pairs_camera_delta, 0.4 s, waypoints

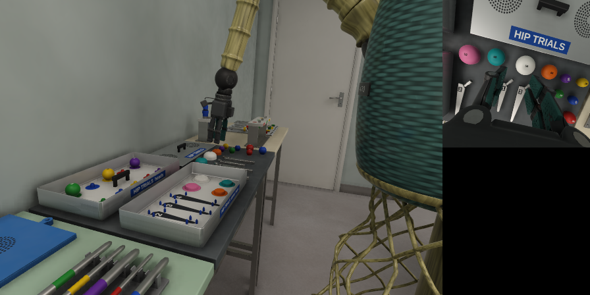R -18 -43 1029, -16 94 30, 38 -22 90, 47. Base. Camera 320, 4 -97 -25

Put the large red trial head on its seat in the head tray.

position x=+103 y=-23 z=+105 rotation rx=+0.2 ry=-2.1 rz=-0.7 | base forward=+0 left=+0 turn_left=+0.0
